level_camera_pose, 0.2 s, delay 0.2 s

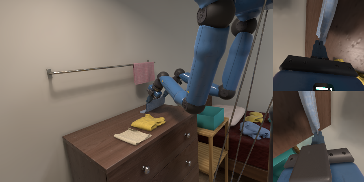R 201 276 1212, -45 77 46, -55 -64 54, 2. L 58 275 1068, -45 77 45, 54 64 -54, 2. Base. Camera 558, -2 18 98, 100 10 0
R550569553455577546445436554002 L515569517455577545554564446002 B500500500

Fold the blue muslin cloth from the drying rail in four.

R555576549455577545445436554000 L519575513455577545554564446000
